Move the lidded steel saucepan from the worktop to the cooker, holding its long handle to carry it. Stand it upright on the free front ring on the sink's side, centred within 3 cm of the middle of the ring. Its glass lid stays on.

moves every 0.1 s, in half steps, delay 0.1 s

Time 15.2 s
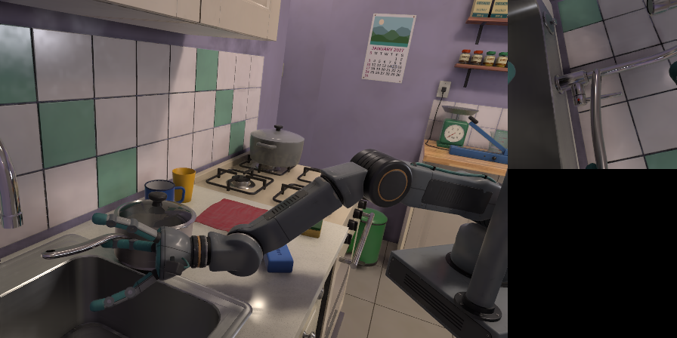C517 R445587383404498473482430569142t500418647i571541647m430541647e571551422

R549496488
R545496490m502504499
R539496493
R532498495
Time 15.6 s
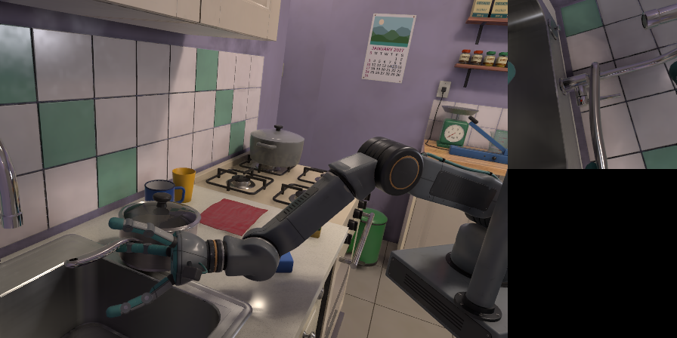C517 R452586381404498473482430569142t500418647i571541647m431540647e574543420

R521502498m500505499
R514506499
R507514501m500505499
R506518503m500505499
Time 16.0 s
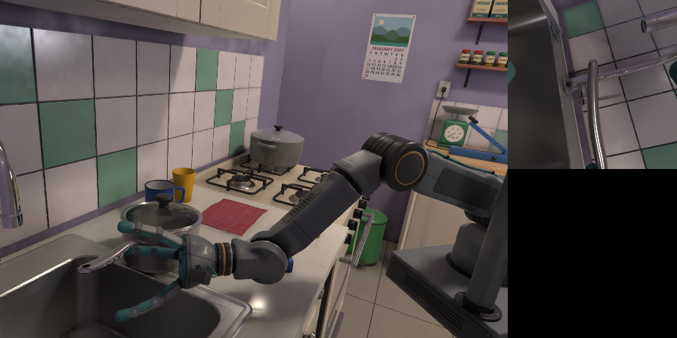C517 R455587380404498473482430569142t500418647i571541647m430541647e575540419

R504518504
R506512503497504500500m500505499
R510502501489508498500m499503499
R514492497480514495500m499500499
